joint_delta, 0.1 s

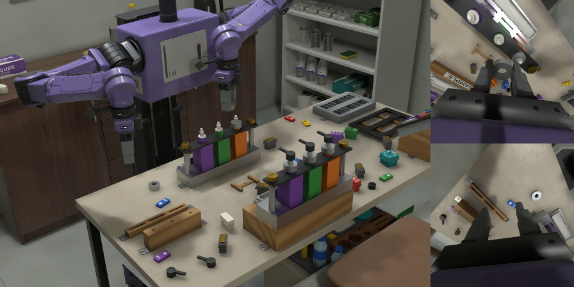R joints 147 92 44 117 -42 -126 13, 400 -420 201, 0 0 -100, -84 54 0, 50. L joints 123 10 73 96 -31 -93 134, 410 -52 236, 0 0 -100, -46 89 0, 35. Torso joints 736. Base. Camera 1576 -1066 926, -68 56 -47, 65 76 -5

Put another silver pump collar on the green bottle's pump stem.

R500498499500499504499500 L533453490492528531620490 B500500500
